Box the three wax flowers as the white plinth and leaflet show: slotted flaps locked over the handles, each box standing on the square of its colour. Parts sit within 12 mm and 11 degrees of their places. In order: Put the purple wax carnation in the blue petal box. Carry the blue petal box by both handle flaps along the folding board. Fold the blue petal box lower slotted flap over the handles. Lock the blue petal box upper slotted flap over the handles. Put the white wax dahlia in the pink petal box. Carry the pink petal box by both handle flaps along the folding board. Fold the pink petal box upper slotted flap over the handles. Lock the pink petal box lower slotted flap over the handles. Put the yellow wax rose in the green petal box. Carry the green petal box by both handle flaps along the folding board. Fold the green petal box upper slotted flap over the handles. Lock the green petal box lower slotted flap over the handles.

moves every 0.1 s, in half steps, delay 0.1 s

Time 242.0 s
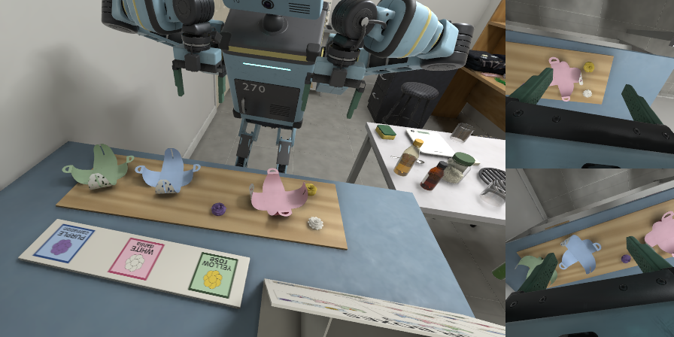C540 R469573412501600500597499478110e406531456 L555572396500600501598500479110e627532418

hold
B503501505
B509505518
B517509535
B525514551
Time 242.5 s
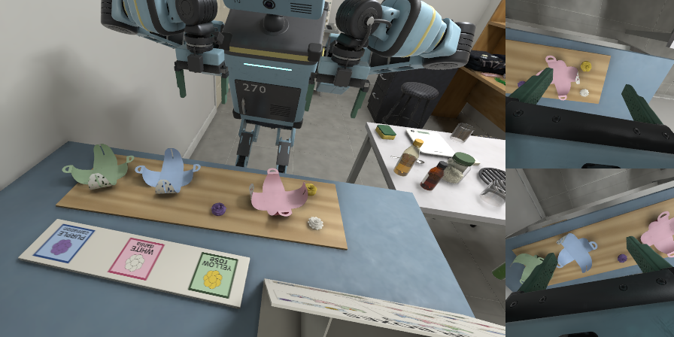C540 R473573408501600499598499481110e408531452 L560572396500600500598500482110e630532418

B530517562
B532518567
B532518566
B529516560
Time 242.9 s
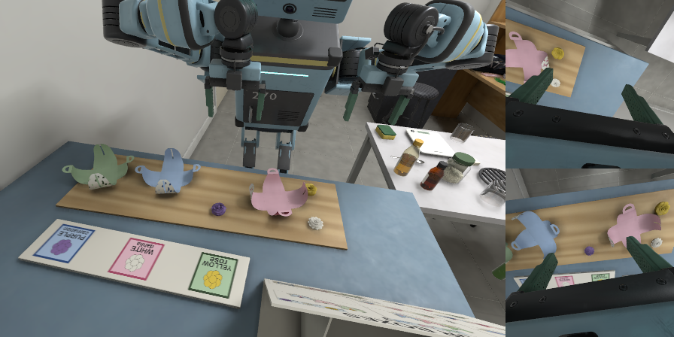C540 R498574385501600500600499499110e425531419 L586572389500600501600500500110e649532424

B523513548
B516509533
B507504516
hold
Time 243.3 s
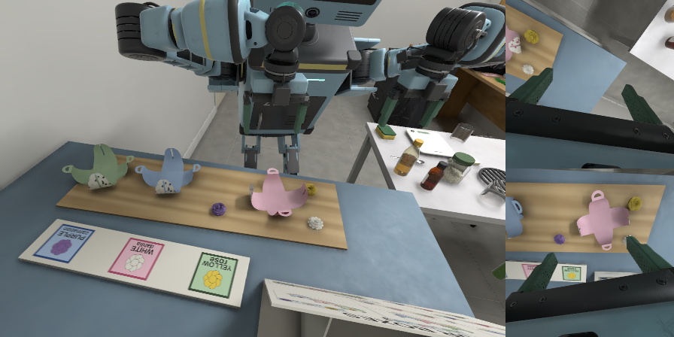C540 R518574373500600500599500512110e443531394 L605572387500600501599500513110e664532432

hold
hold
hold
hold
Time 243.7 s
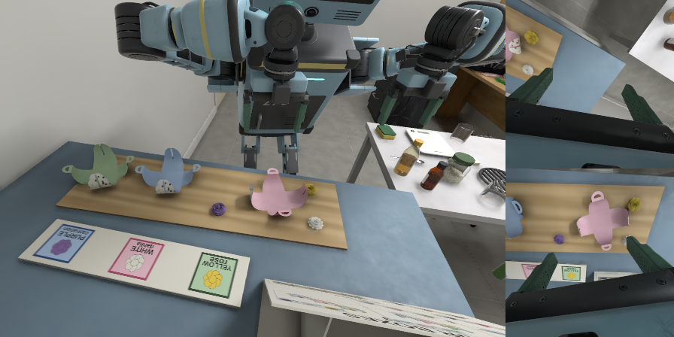C540 R518573373501600500599499512110e444531393 L604572388500600501599500513110e664532433

hold
hold
R480522491500512500460 L504508484498522508460
R460544480500528500460 L508516469496544517460
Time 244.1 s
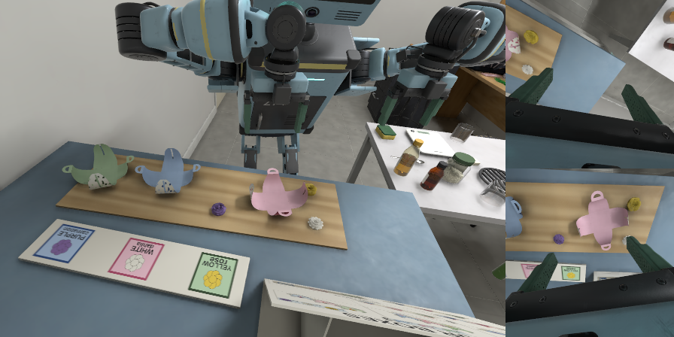C540 R518574373501600500599499512110e444531393 L604572388499600500599501511110e664532433

R447558474500554500460 L508518467492562525460
R443558473500578500473e456522518 L503514470487576528500e528542513
R446556476500592500500e460518519 L502512474481580528500e525540515
R450550477500594500500e467516517 L502510476476580529460e523542514
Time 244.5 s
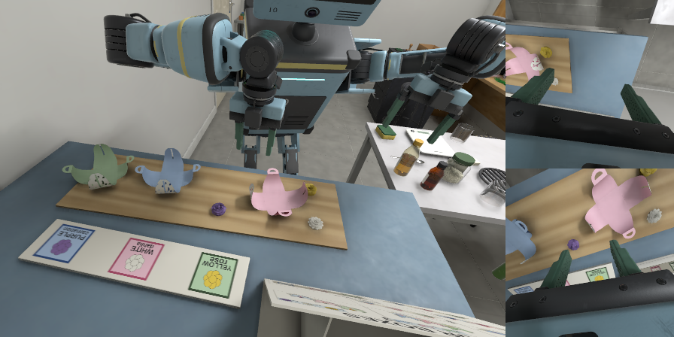C540 R506586367500600500594500466062e435537395 L606576381480598498591518463099e669540434

R452548478500594500500e469518515 L501510478470580528460e523542516
R452550476500594500500e471518516 L502510476466578529460e521540515
R450562477500594500500e472526514 L502510474462574528460
R452574478500588502500e475530510 L505510472461570525460
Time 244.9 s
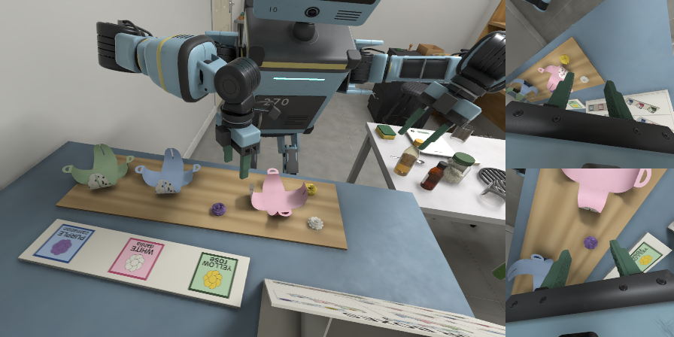C540 R496597362501600500550500413062e428540399 L606578376458590495550518415042e673549437

R461586482500562502500e480534505 L505512470464556520466
R472594487498532500500e487534501 L507514471471540516500
R485582492498512500500e495536495 L507510481485522509500
R497560497e500526494 L504504493495508503500
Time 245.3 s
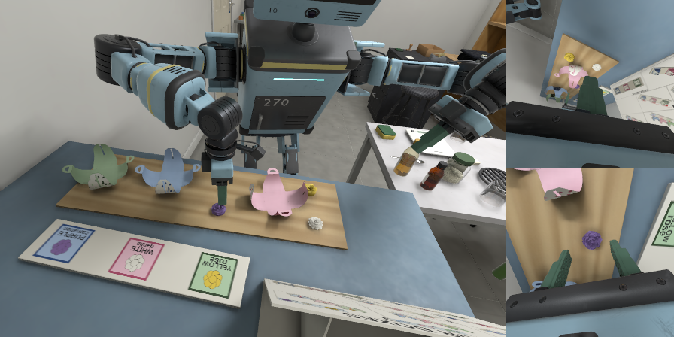C540 R488616358500600500513500401062e424548400 L608581370444582493514501401000e675556438

R500532500
R500512502
hold
hold
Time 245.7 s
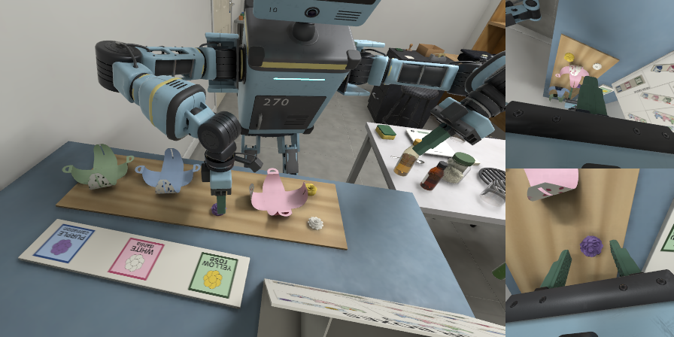C540 R488622358500600499512499401062e424551399 L608581370443582493513500401000e675557438

R495506497
R491512496
R493520496
R498526500
R500524500
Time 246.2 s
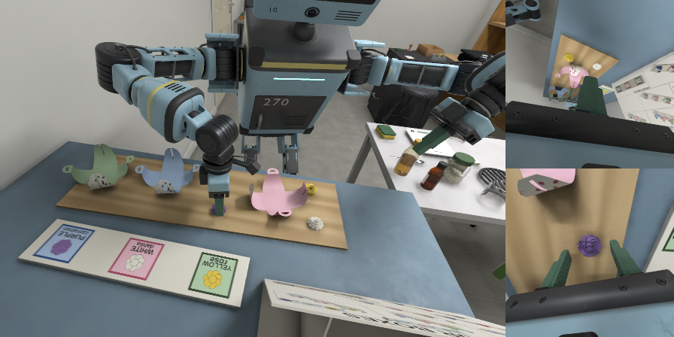C540 R487624358500600500512499401062e424552399 L608581370443582493513500401000e675556438

R500518500
R500510500
hold
hold
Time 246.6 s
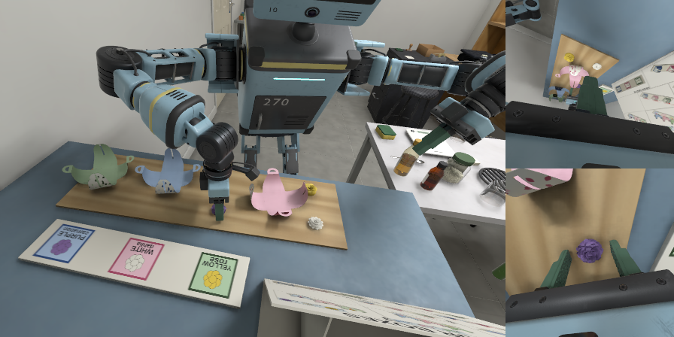C540 R487628358500600499512499401062e424554399 L608581370443582493513500401000e675556438

R500500500502500500474
hold
R500500500500500500500
hold
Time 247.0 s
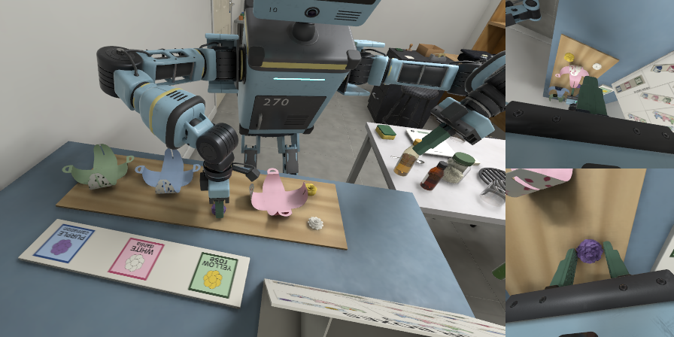C540 R487628358500600500512500401040e424554398 L608581370443582493513500401000e675556438

hold
hold
R500464500500500500495
R500426500500502500500
R495396503500508500500e491454518
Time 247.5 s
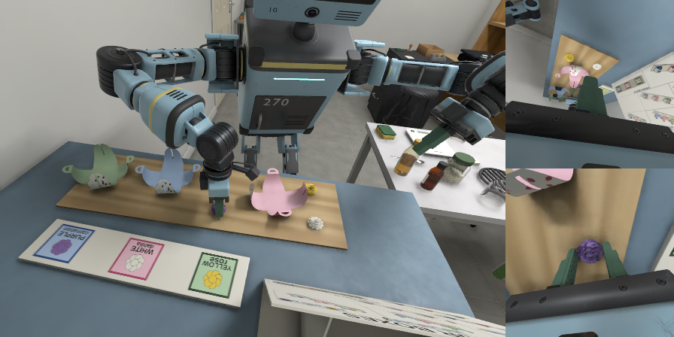C540 R487626358500600500512500401040e424553399 L608581370443582493513500401000e675557438

R483392512500520500500e485452527
R453418534500552500500
R424458555502582500500
R414488563502598500500
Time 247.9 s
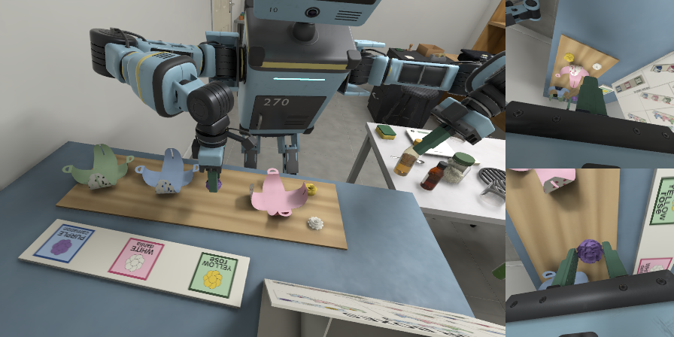C540 R482605361500600499493499400040e419545406 L608581370443582493513500401000e675556438

R419498560500604500500
R422502557500604500500e446526584
R422502557502604500500e450536586 L500500500
R417510562502596500500e452558593
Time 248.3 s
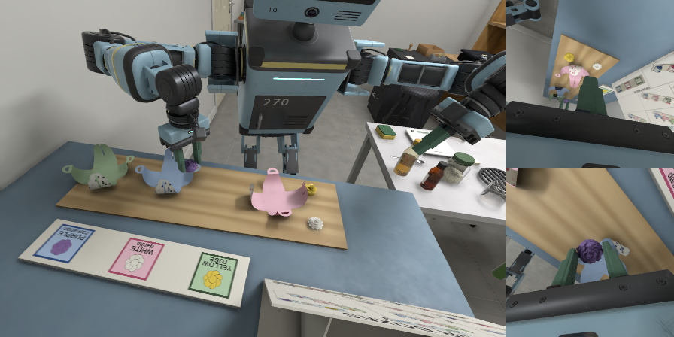C540 R464603373501600499427500432040e404551423 L608581370443582493513500401000e675556438

R414524563501584502500
R439544547501554502500
R469554523500524500500
R490538508
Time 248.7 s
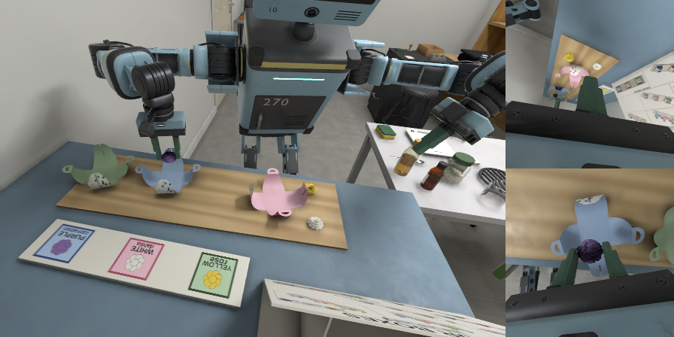C540 R447608385500600500401500485040e396562442 L608581370443582493513500401000e675556438

R496514501500502500500
hold
hold
R500520502
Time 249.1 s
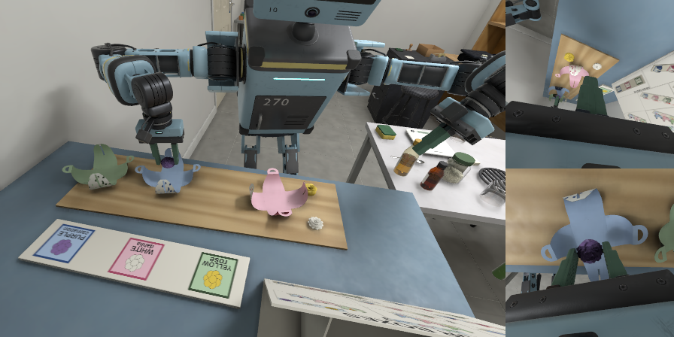C540 R446613386500600500401500488040e395564445 L608581370443582493513500401000e675556438

R497542503
R495554503
R497554503
R500544502
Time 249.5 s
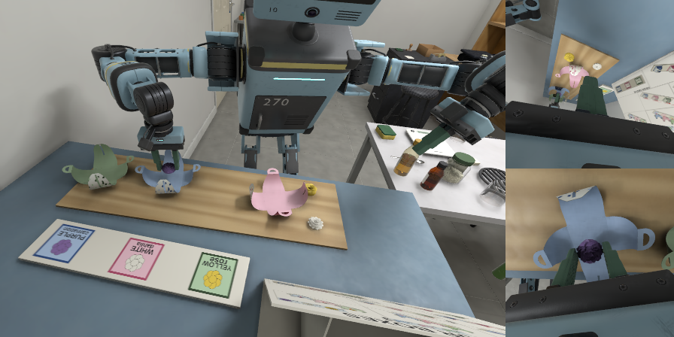C540 R445621387500600500401500488040e395565446 L608581370443582493513500401000e675556438

R500530502
R500516500
R500508500500500500514
hold
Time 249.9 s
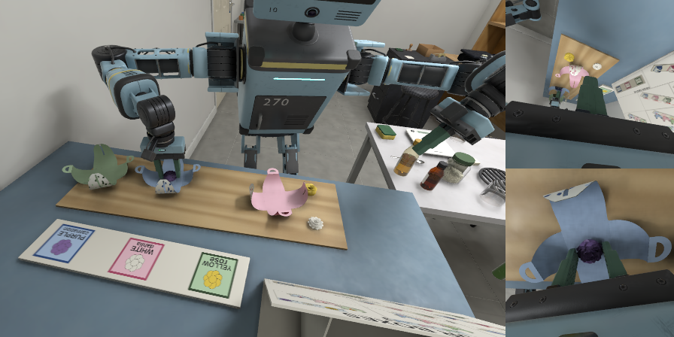C540 R445628387500600500401500488040e395566446 L608581370443582493513500401000e675556438

hold
hold
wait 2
R500478500500500502540
R500454500500500502540
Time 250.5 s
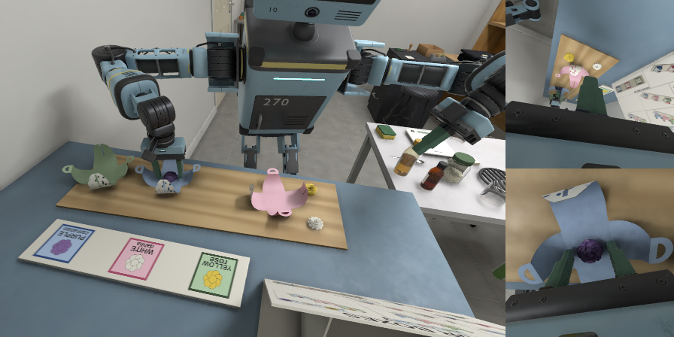C540 R445628387500600500401500488054e395566446 L608581370443582493513500401000e675556438

R502436499500500508540
R508430500500500516534
R533448502498500524500
R552474505498500526500e525460424
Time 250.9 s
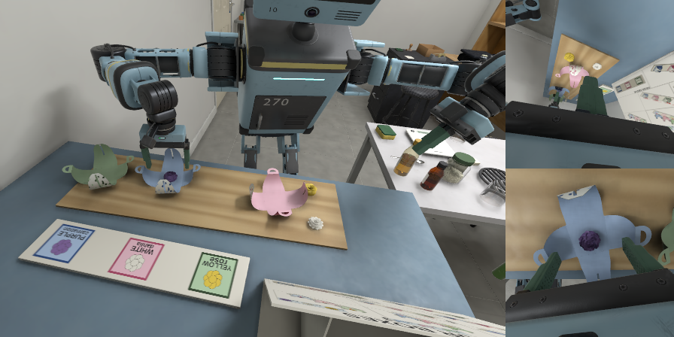C540 R446616387494600499401494488105e396564443 L608581370443582493513500401000e675556438

R556494506497500520500e526460428
R545500503500500510500
R524502504
R508500502500500500500
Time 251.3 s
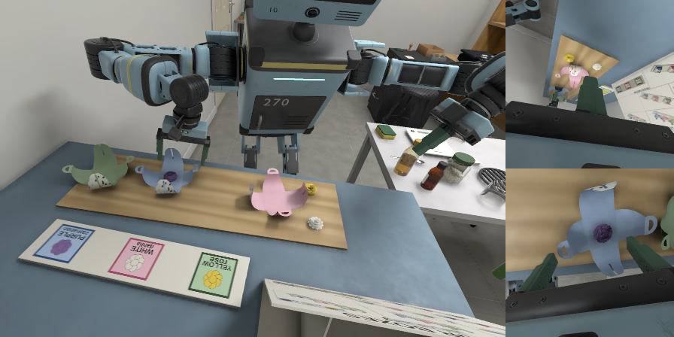C540 R457613388480598498403479488110e401556429 L608582370443582493513500401000e675557438

hold
hold
R500504500499500522500
R498510500495500544500
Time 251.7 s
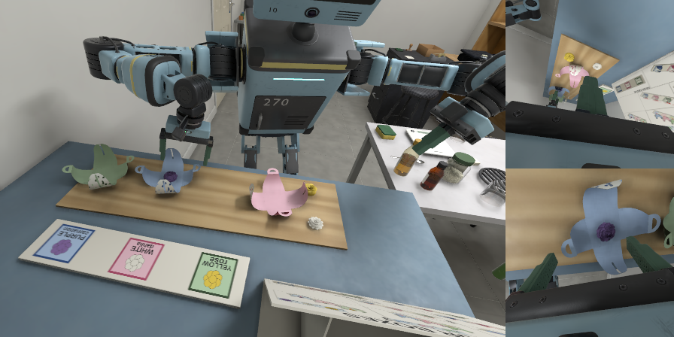C540 R458613388480598497403479488110e402556428 L608581370443582493513500401000e675557438

R494516499496498540500
R486516497498500526500
R482506500499500512500
R482492500
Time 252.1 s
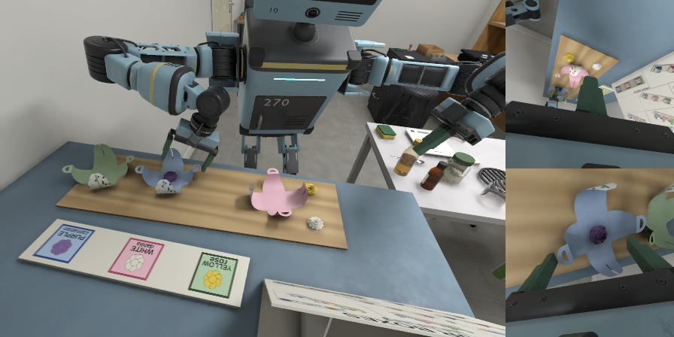C540 R456616388455589495412455489110e409553416 L608581370443582493513500401000e675557438

R480486499500500498500
R478484497500500494500
R474490498500500484500
R466496496502500474500
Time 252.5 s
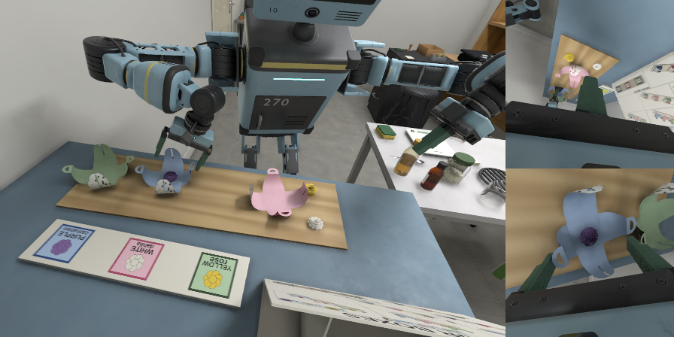C540 R452613388455589495411455489110e406554420 L608581370443582493513500401000e675557438

R458502496504500468500
R454508495505500464500
R451514496503500462500
R451518496502500466500
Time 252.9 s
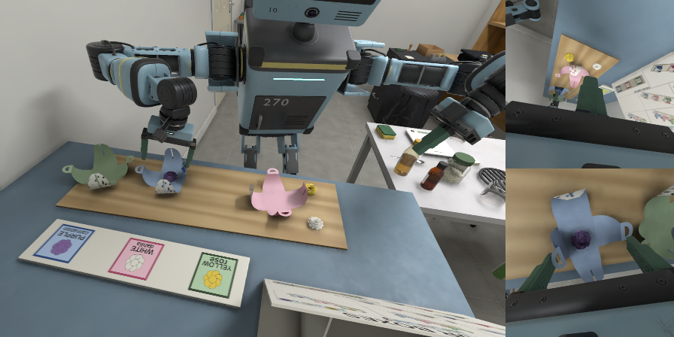C540 R443613387477597497403477488110e397561438 L608581370443582493513500401000e675557438

R456516495503500470500
R464512495502500476500
R478508497501500486500
hold
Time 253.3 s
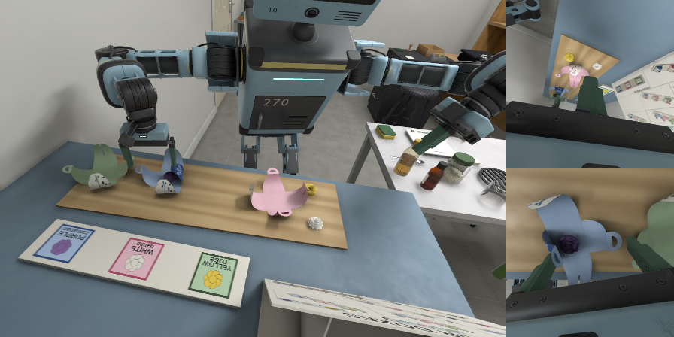C540 R434617385500600500401500488110e394568452 L608581370443582493513500401000e675557438

R500500500
hold
hold
R500506500502500482500
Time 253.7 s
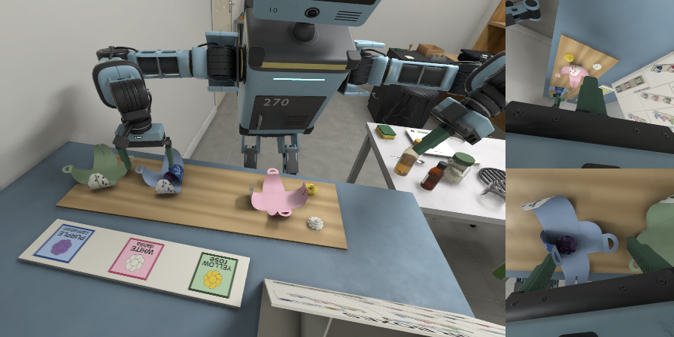C540 R433617385502600500401502488110e394568453 L608581370443582493513500401000e675557438

R502514500503500462500
R506522501505502446500e501524529
R514522501506502442500e501522523
R524506502503500462500
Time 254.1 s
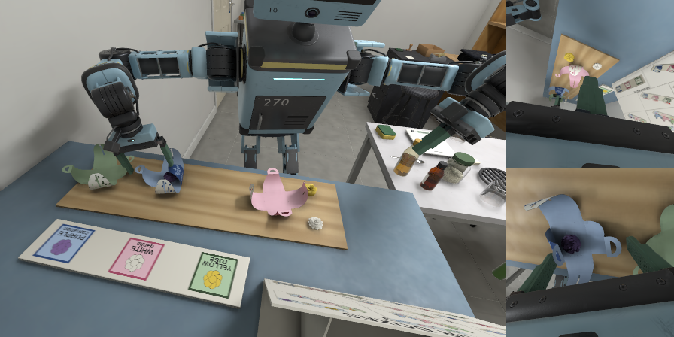C540 R433620386526597503404526489110e394571457 L608581370443582493513500401000e675557438

R532492504
R532486504499500506500
R524488502498500516500
R520490501498500526500
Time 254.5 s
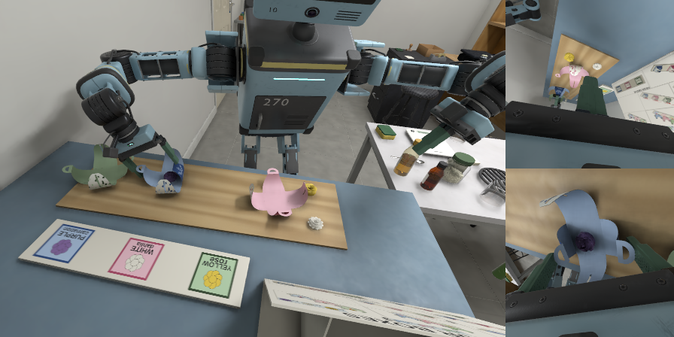C540 R439619386540591505409540489110e394572457 L608581370443582493513500401000e675556438

R522494501498500534500
R524494502496500540500
R522496501494500540500
R516514502496500532500
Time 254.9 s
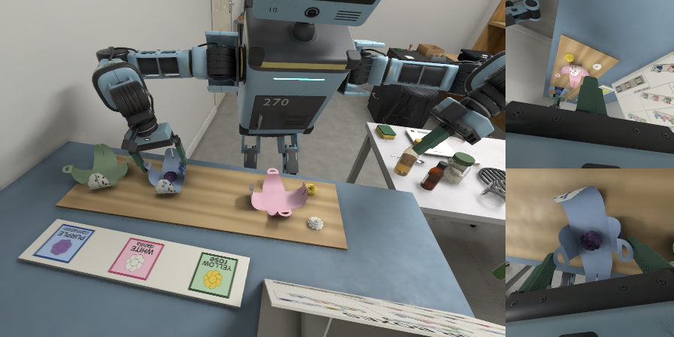C540 R444618387517598502402517488110e394568451 L608581370443582493513500401000e675556438

R508536502499500522500
R498544501
R492538500500500502490
R492522500500500500460
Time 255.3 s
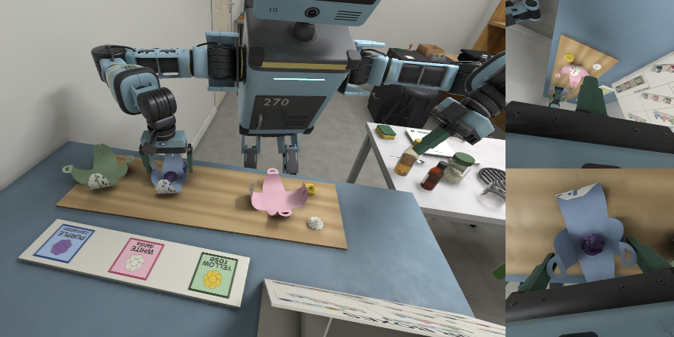C540 R446624387500600500401500488110e395565445 L608581370443582493513500401000e675556438

R496508499500500500460
R500500500
hold
hold
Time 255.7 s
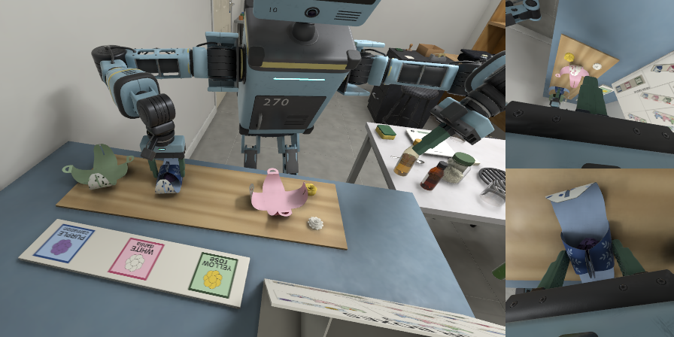C540 R445627387500600500401500488068e395566445 L608581370443582493513500401000e675556438

hold
R500500500500500500496
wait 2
R500468500 L467506492500500502500
R500436498 L432512483499500504500
R501410496 L402518478500500510500
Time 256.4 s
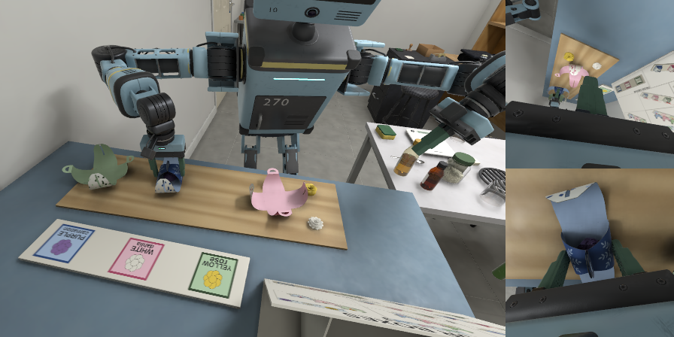C540 R445624387500600500401500488067e395566446 L606581369443582493513500401000e674557437

R509400490500506500500 L387520474498500516500e462512445
R531414466500526500500 L379520472499500522500e458518444
R556440442500550500500 L377520472497500528500e457526448
R570466427502572500500 L376520469496500532500e451536447
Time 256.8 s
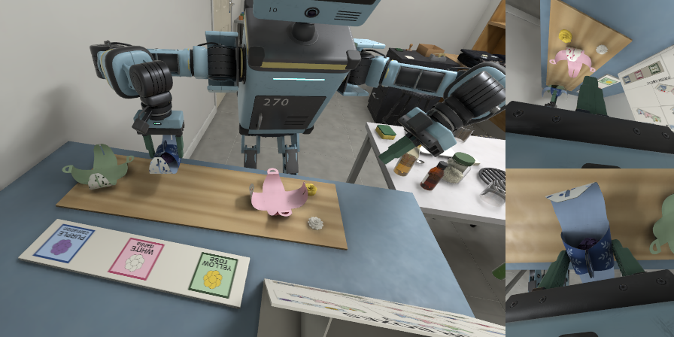C540 R448605384500600499400500497067e397561440 L583585363435575492512500401000e667559425

R575484424500586500500e547446402 L376518469496500534500e447542448
R570494427498592500500e551454412 L375518471496498534500e444550451
R567492428498594501500e555460421 L375514471496498534500e435554453
R569494429498594500500e561466422 L378516470496500532500e429554455
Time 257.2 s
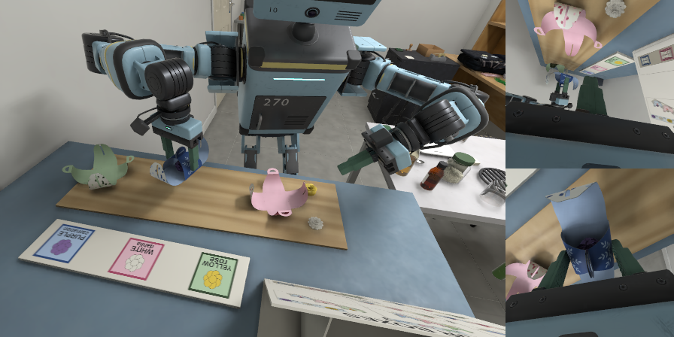C540 R464599368500600500415500553067e407550420 L556590356419558490512500401000e656568414

R572494425498592500500e568468426 L380518470497500530500e420554457
R573492423498582500500 L382518471496498524500e415548462
R572490425498568500500 L387518472498498518500e410540465
R562492435498544500500 L405516476497498512500e420526474
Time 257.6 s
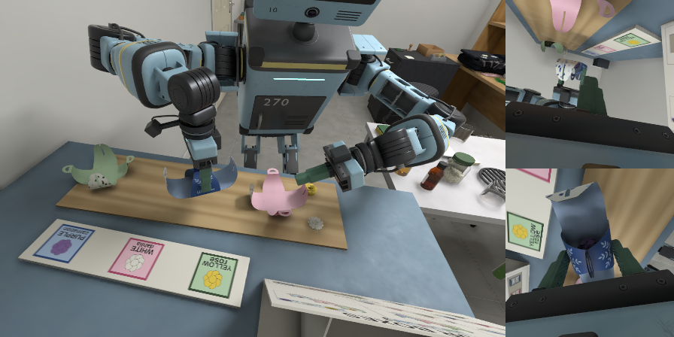C540 R479598353500600500466499594067e422543404 L530594350409540489512500401000e639579404

R545496451500522500500 L428516482499498506500e436516482
R525496473 L461506490
R508498492498502500500 L488504497
hold
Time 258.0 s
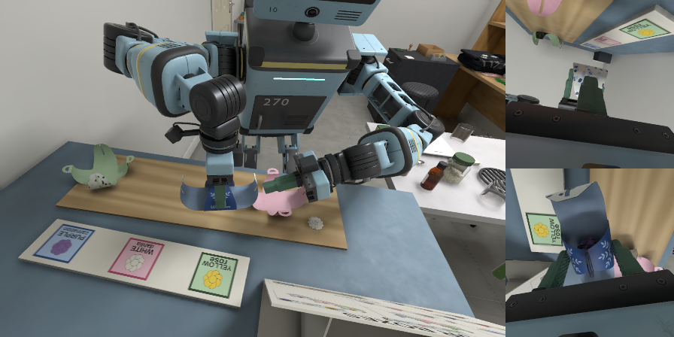C540 R490597342500600501488499599067e434540395 L514596345407534488512500401000e625583400

hold
hold
hold
L486504497
L472506495
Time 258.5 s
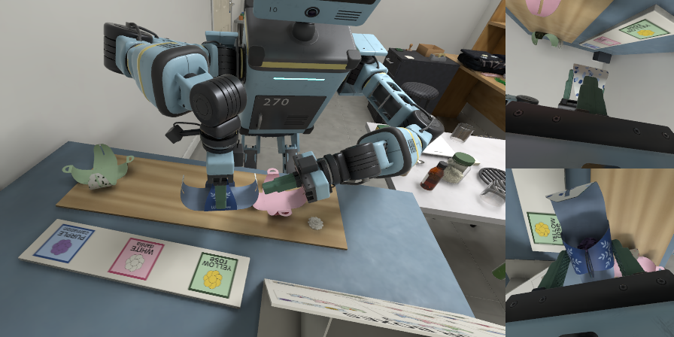C540 R490597342500600500488500599067e433540395 L515597345407534488513500401000e625583400

L468498494
L470486495
L472480497
L471484499
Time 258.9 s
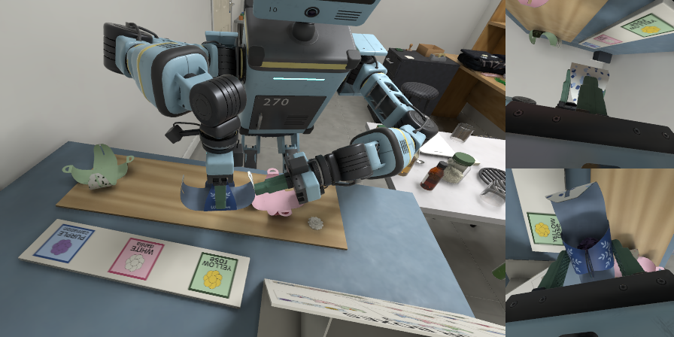C540 R490597342500600500488500599067e433540395 L509596344407534488513500401000e619583398

L469490499
L470494497
L472498497e474492496
L478500499e480496497
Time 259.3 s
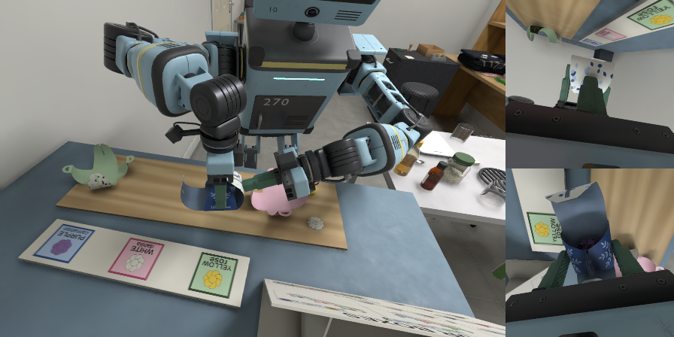C540 R490597342500600500488500599067e433540395 L502593343407535488513500401000e614581397

L484502500e486500499
L488504499e488500499
R500500500 L492502498e494500500
L500500500e498500500
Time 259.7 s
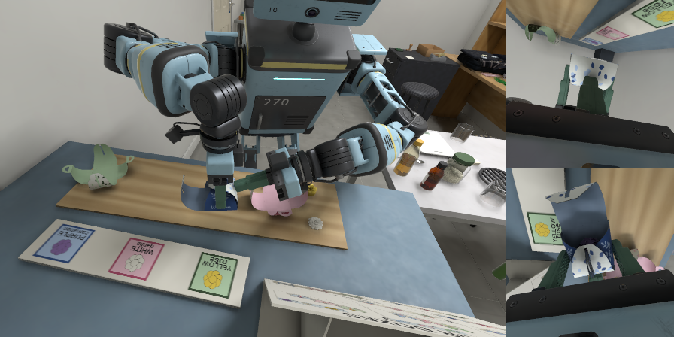C540 R490597342500600500488500599067e433540395 L498594343407534488513500401000e610580396

L512498501e510500500
R502498500500494500500 L526496502e526500502
R500500500500464500500 L540502504e540506506
R500500500500432500500 L547506503e544508507
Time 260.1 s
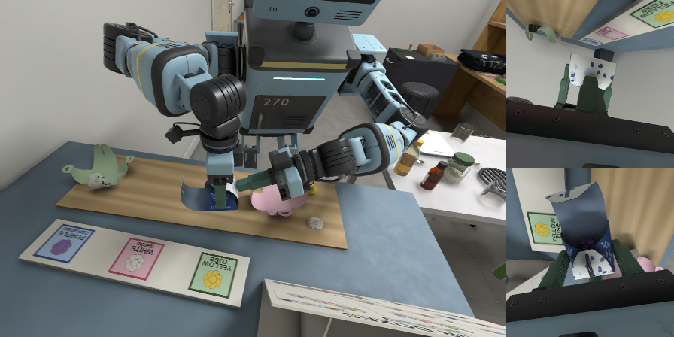C540 R490597342500600500486500599067e433540395 L501593343407534488513500401000e612580396

R500500500502408500500 L550514504e547514512
R500500500502396500500 L548522506e542518513
R500498500500390500500 L540520504e534516513
R498502500500390500500 L528518503e522514510
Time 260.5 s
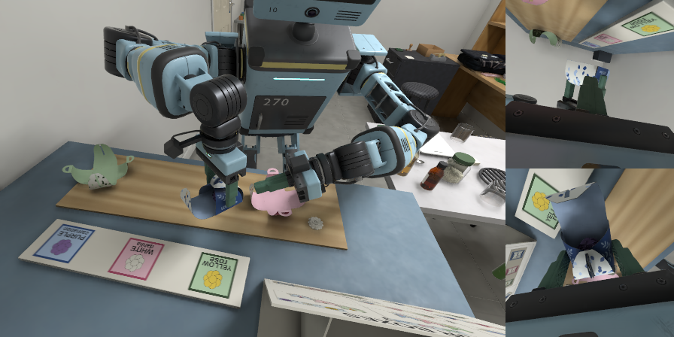C540 R490596342500600500430500572067e433542395 L511596344407534488513500401000e622583399

R498500500500390500500 L514510501e511508505
R500500500500388500500 Le504502501
R500500500500388500500
R500500500502390500500
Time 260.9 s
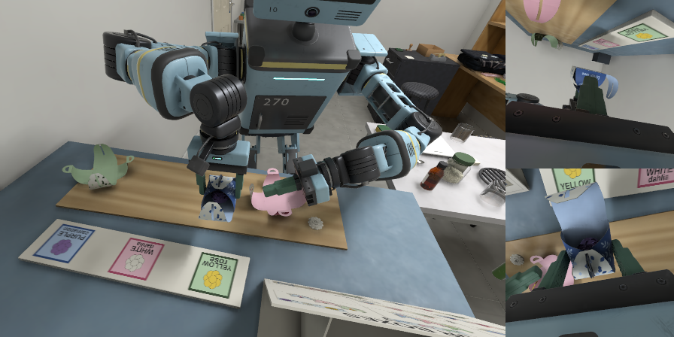C540 R490597342500600500400500497067e433544394 L515599345407534488513500401000e625585400

R500500500502390500500
R500500500500388500500
R500500500500388498500e498506500 L498500500
R500500500502390500500 L496500499
